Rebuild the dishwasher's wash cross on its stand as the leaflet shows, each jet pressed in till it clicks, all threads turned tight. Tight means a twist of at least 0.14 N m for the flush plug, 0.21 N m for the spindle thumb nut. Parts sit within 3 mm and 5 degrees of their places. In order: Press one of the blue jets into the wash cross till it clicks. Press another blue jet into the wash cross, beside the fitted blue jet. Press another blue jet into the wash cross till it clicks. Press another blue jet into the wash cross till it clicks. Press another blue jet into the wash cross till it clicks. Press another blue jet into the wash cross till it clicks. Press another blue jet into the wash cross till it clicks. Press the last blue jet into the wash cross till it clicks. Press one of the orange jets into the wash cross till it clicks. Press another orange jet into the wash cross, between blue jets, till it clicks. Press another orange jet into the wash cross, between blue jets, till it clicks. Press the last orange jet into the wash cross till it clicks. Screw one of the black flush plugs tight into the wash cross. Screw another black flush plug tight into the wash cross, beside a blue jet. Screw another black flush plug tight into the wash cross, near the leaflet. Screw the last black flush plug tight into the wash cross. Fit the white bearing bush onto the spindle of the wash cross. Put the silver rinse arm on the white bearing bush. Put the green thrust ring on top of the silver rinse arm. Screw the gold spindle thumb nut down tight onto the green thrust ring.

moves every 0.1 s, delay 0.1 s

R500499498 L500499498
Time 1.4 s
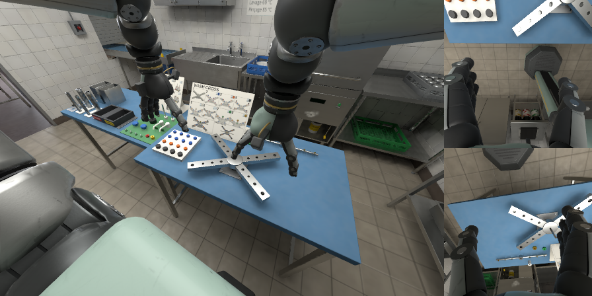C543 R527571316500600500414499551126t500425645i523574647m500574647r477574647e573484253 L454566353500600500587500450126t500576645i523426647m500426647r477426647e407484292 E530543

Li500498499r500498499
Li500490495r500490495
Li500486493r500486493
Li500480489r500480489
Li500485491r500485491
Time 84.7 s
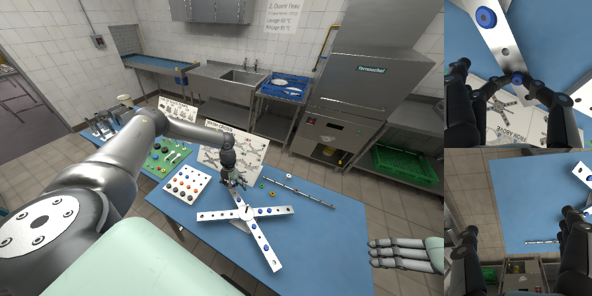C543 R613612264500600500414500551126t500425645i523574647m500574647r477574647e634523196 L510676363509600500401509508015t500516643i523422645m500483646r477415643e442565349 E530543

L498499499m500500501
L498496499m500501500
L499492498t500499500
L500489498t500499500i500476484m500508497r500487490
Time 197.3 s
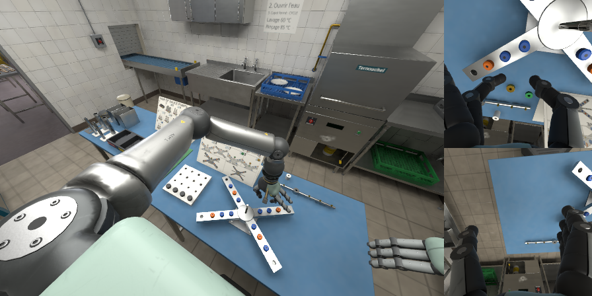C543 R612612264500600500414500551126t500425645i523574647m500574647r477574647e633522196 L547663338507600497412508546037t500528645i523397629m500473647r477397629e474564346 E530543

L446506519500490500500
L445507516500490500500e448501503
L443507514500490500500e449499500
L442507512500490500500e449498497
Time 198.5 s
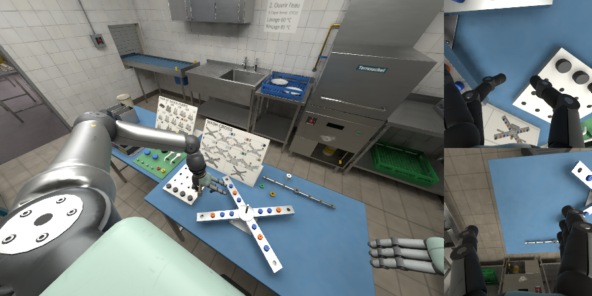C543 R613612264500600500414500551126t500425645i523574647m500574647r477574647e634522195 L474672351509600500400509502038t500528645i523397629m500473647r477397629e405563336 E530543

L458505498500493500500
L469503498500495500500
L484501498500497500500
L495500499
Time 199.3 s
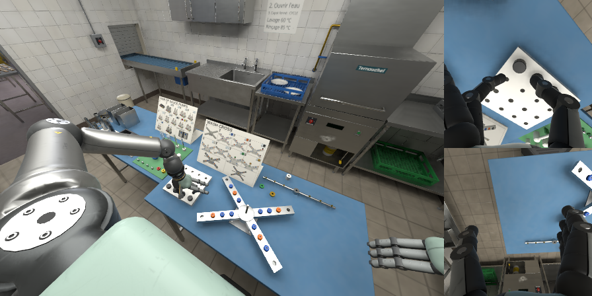C543 R613612264500600500414500551126t500425645i523574647m500574647r477574647e634522196 L454675350509600501401510491038t500528645i523397629m500473647r477397629e390561325 E530543

L501507498t500499500m500502500
L502514498
L501515499
L500513499t500499500
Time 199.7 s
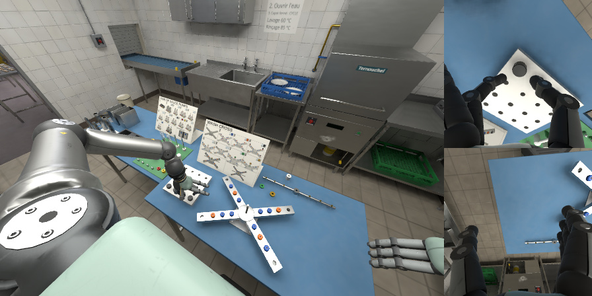C543 R613612264500600500414500551126t500425645i523574647m500574647r477574647e634523196 L455679350509600501401510491036t500528645i523397629m500475647r477397629e392563326 E530543

L500511499
L500510498t500498500m500502500
L499510498t500494500m500505500
L499510499m500505500
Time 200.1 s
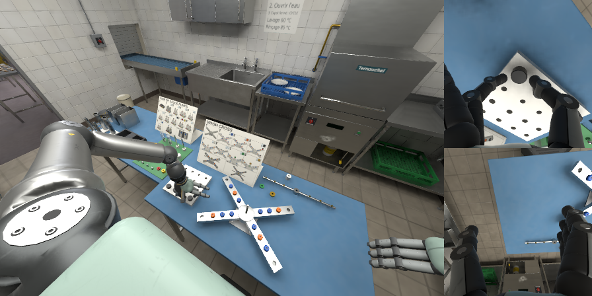C543 R613612264500600500414500551126t500425645i523574647m500574647r477574647e634522196 L455685350509600501401509491033t500527645i523397629m500476647r477397629e394565328 E530543

L500506499t500494500m500505500
Lt500494500m500505500
Lt500498499m500503499
Lt500495498i500502501m500509497r500503503
Lt500492497i500505504m500514495r500506505
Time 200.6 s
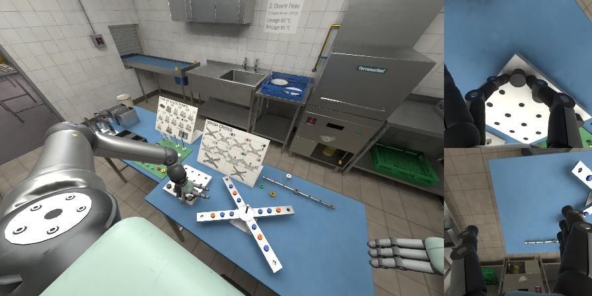C543 R613612264500600500414500551126t500425645i523574647m500574647r477574647e634523196 L454687350509600501401509491024t500522645i523397629m500480647r477397629e395566328 E530543

Lt500490497i500506505m500515495
L500499499i500506505r500506505
L500493499i500506505m500514495r500506505
L501485500t500490497i500507505r500507505
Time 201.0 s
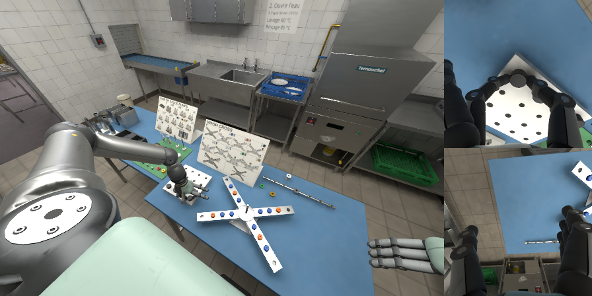C543 R613612264500600500414500551126t500425645i523574647m500574647r477574647e634522196 L454686350509600501401509491022t500521645i523405636m500481646r477405635e394565328 E530543

L503475499i500507505r500507505
L509470499500498500500i500507504
L529473500500495500500i500506504r500505503
L548481500500493500500e533501526
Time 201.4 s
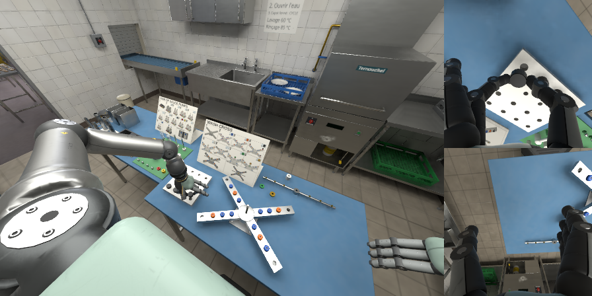C543 R613612264500600500414500551126t500425645i523574647m500574647r477574647e634523196 L458676350510600501401510488022t500521645i523413641m500481646r477411640e393563327 E530543

L559486502500491500500i500505503e544502532
L562487502499491500500i500502501r500503502e549502531
L561487500499491500500
L560486499500490500500i500501500
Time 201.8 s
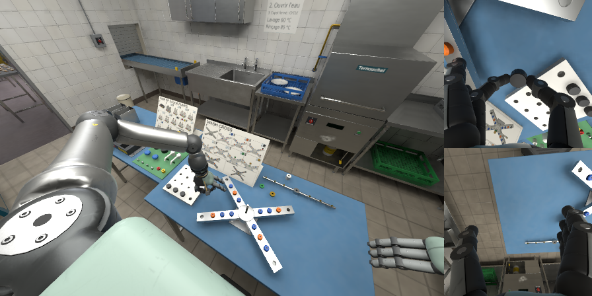C543 R613612264500600500414500551126t500425645i523574647m500574647r477574647e633522195 L486669351509600502404510474022t500521645i523417643m500481646r477415643e414564341 E530543

L560487498500490500500r500500499
L561489496500490500500
L560492494500491500500i500503501r500500499e560501512
L561493491500491500500r500504502
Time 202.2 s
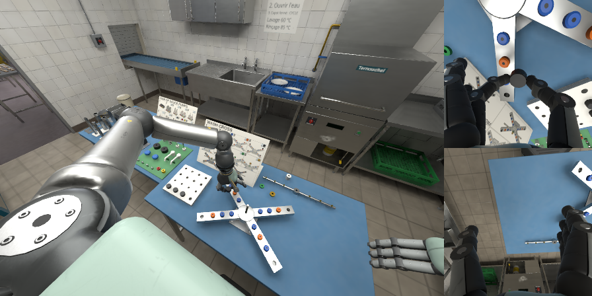C543 R613612264500600500414500551126t500425645i523574647m500574647r477574647e634522196 L510665351509600504408510461022t500521645i523418643m500481646r477416642e433565347 E530543

L560494488500490500500i500504501r500506503
L559495486500490499500
L558497483501491499500
L557499480501491500500e563504487
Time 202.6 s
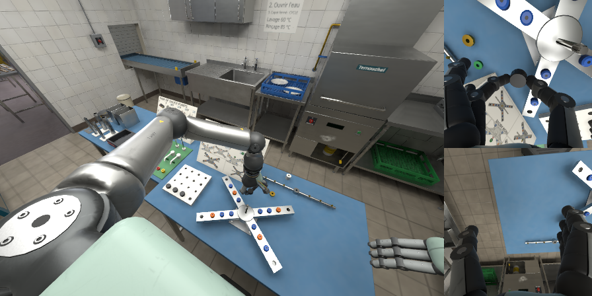C543 R612612263500600500414500551126t500425645i523574647m500574647r477574647e633522195 L536663346508600505415510448022t500521645i523422645m500481646r477421645e458566348 E530543

L558500478500490500500e562504482
L556501479500490500500e559505477
L554502479500491499500e558506473
L551500480500492499500e553503470
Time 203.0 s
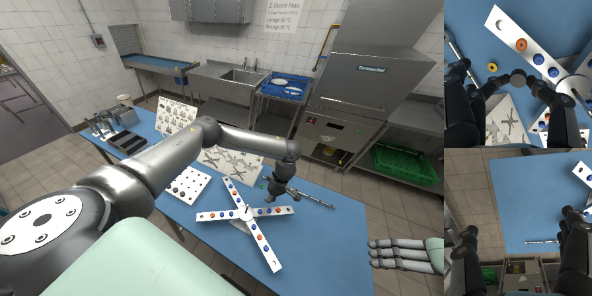C543 R612612264500600500414500551126t500425645i523574647m500574647r477574647e633522195 L565664336507600506425509435022t500521645i523423645m500481646r477422645e491569338 E530543

L541500483500493499500
L530500487501495499500
L515500493
hold
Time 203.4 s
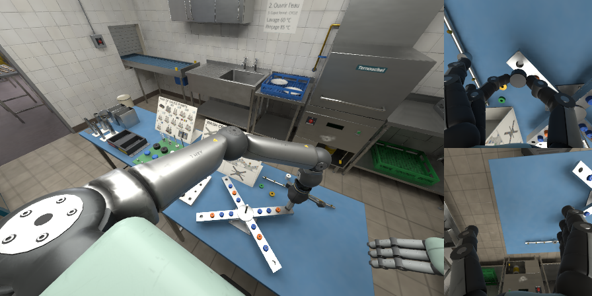C543 R612612264500600500414500551126t500425645i523574647m500574647r477574647e633522196 L579664331506600507430510429022t500521645i523423645m500481646r477422645e504570329 E530543

hold
hold
L498499500500499500500
hold
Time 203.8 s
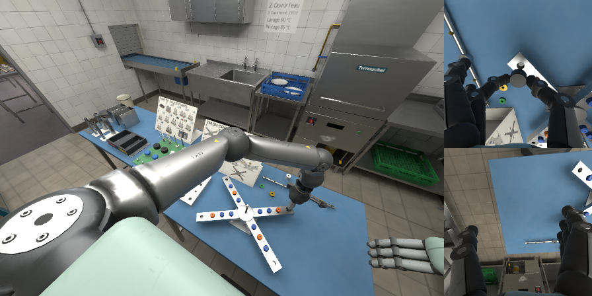C543 R612612264500600500414500551126t500425645i523574647m500574647r477574647e633522196 L580664331507600507430510429022t500521645i523423645m500481646r477422645e505570328 E530543

L499504499
L499512500
L498517500
L498515500
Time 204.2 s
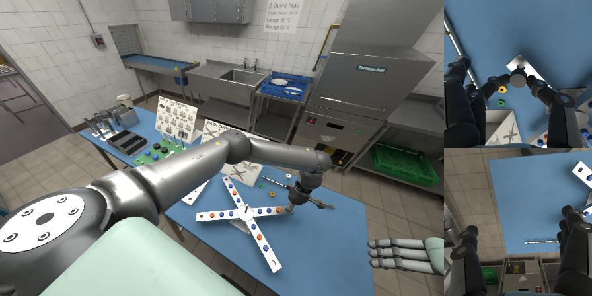C543 R612612264500600500414500551126t500425645i523574647m500574647r477574647e633522196 L580668331506600507430510429022t500521645i523423645m500481646r477422645e505572328 E530543

L498513499
L498510499
L498506500
hold
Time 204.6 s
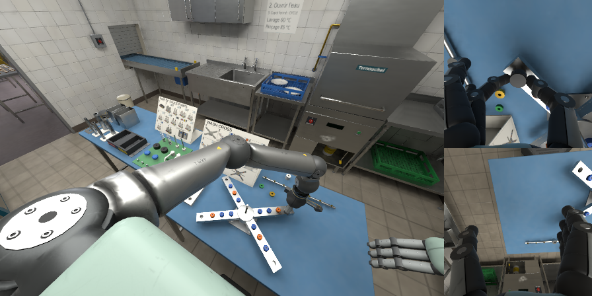C543 R612612264500600500414500551126t500425645i523574647m500574647r477574647e633522196 L580674331506600507430510429022t500521645i523423645m500481646r477422645e506576326 E530543

hold
hold
hold
hold
L498499500499500500500
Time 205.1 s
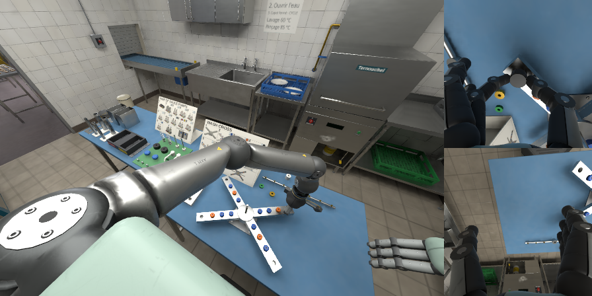C543 R612612264500600500414500551126t500425645i523574647m500574647r477574647e633522196 L580674331506600507430510429022t500521645i523423645m500481646r477422645e506576326 E530543

hold
hold
L498500500501516499500t500488496i500499500m500517494
L498501500501532499500t500486495m500521492
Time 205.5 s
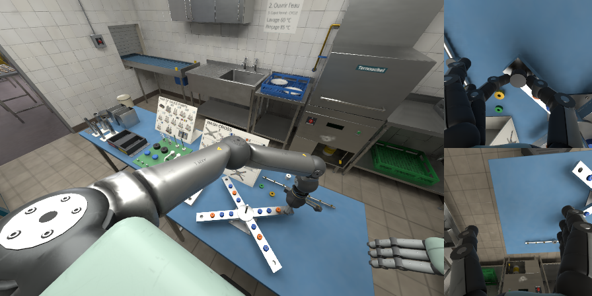C543 R612612264500600500414500551126t500425645i523574647m500574647r477574647e633522196 L579674331507600506424510436022t500521645i523422645m500481646r477422645e505575326 E530543

L498500500500543500500t500485495m500522491e501489502
L498499500500551500500i500501501
L498499500500554499500
L498499499500555499500e507485498
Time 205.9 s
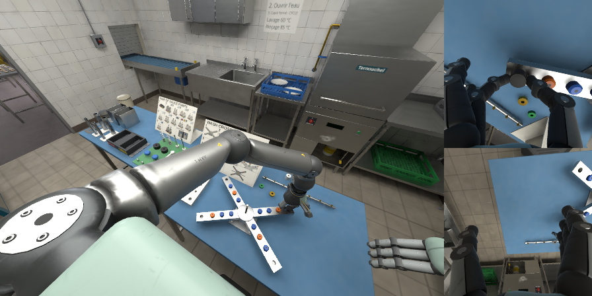C543 R612612264500600500414500551126t500425645i523574647m500574647r477574647e633522196 L579674331509600501401509493022t500521645i523422645m500481646r477422645e505572328 E530543

L498499499501555499500
L498499499501555499500
L498500499500555500500
L498499499500555500500e516499484
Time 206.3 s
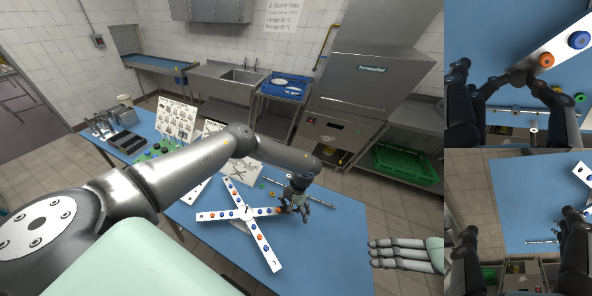C543 R612612264500600500414500551126t500425645i523574647m500574647r477574647e633522195 L579674331507600494428510569022t500520645i523422645m500481646r477422645e508565326 E530543

L497499499500555499500e514505485
L497500499501555499500e514510483
L497500499501555499500e516512480
L497500499500555500500
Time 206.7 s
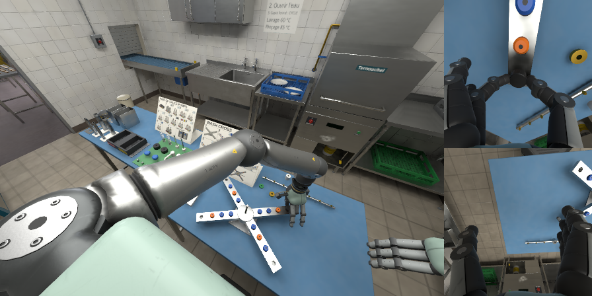C543 R612613264500600500414500551126t500425645i523574647m500574647r477574647e633523196 L579675331500600491503509600022t500521645i523422645m500481646r477422645e514566321 E530543

L497500499500555500500e517505477
L496500499501554500500e513505481
L496500499501547499500e509505487
L496500499500538500500t500489496m500517494e507503488
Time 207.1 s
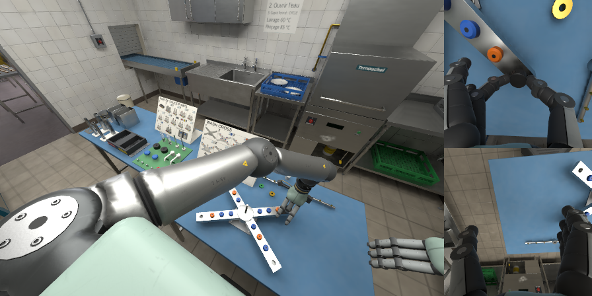C543 R612612264500600500414500551126t500425645i523574647m500574647r477574647e633522196 L579674332493600494574510566022t500521645i523423645m500481646r477422645e520567313 E530543

L496500499500522500500t500496499m500506498e505503492
L496499499501505500500t500501500m500499500e502504496
L496499499500485500500
L496499499500468500500m500499500
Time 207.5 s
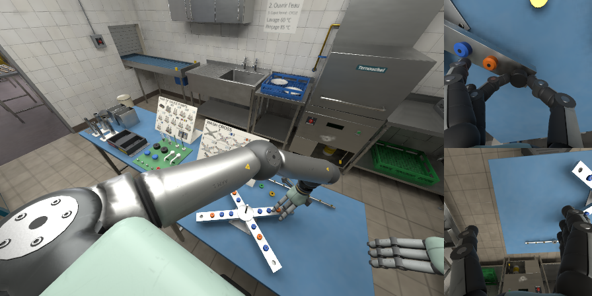C543 R612612264500600500414500551126t500425645i523574647m500574647r477574647e633522196 L579674331492600496587509548025t500523645i523423645m500480647r477422645e521567311 E530543

L497498500500456500500t500500499m500499500
L496498500500448501500t500502500m500497500
L496498499499445501500t500504500m500496500
L497498499499444500500
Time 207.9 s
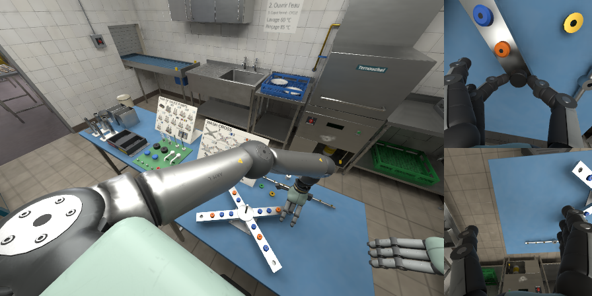C543 R612612264500600500414500551126t500425645i523574647m500574647r477574647e633522196 L579674331496600491536510593028t500524645i523423645m500478647r477422645e518570314 E530543

L497498499500444500500t500502500i500493496r500493497
L497498500500445501500i500486492r500486492
L498499499499444501500i500483490r500483490
L499499499499444500500i500487491r500484489
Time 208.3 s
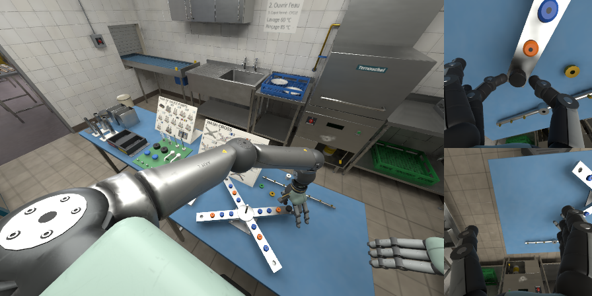C543 R612612264500600500414500551126t500425645i523574647m500574647r477574647e633522196 L579674331504600492454509589033t500526645i523414641m500476647r477413641e510575322 E530543

L498499499500445500500i500489492r500489491
L497499499500445500500i500492494r500493494e490511505
L498499499500444500500
L498499500500444500500i500497497r500497498
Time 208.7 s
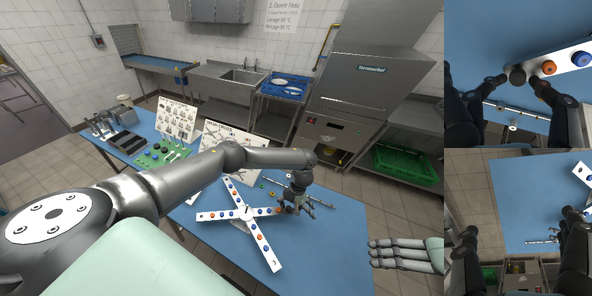C543 R612612264500600500414500551126t500425645i523574647m500574647r477574647e633522196 L579674331509600498403509524033t500526645i523400631m500475647r477399631e503581326 E530543

L498500499499444500500
L499499499499444500500
L499499499500445500500i500499499
L498499499500446501500t500498500m500502500
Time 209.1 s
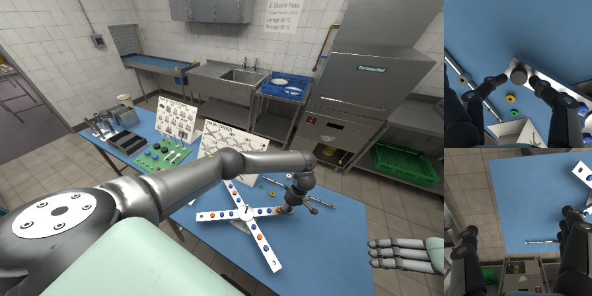C543 R612612264500600500414500551126t500425645i523574647m500574647r477574647e633522196 L579674331507600506424510435033t500526645i523398629m500475647r477397629e502587323 E530543

L498500499500452501500t500495500m500506500
L499501498500462500500
L498500499500478500500t500495500m500506500
Lt500501500m500506500
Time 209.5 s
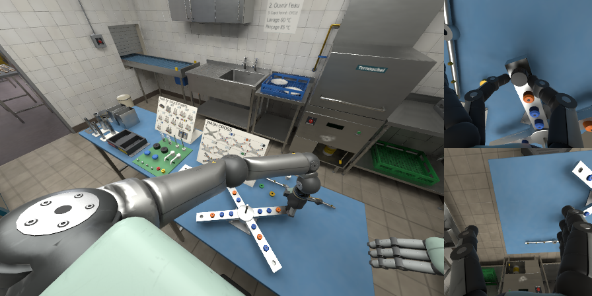C543 R612612264500600500414500551126t500425645i523574647m500574647r477574647e633522196 L579674331502600509471509405025t500523645i523398629m500481647r477397629e506589320 E530543

Lt500497499m500504499
Lt500491497i500502502m500512495r500502502
Lt500484495i500504503m500519492r500506505e502496500
L499499499t500483494i500506505m500521491r500508506e503492501
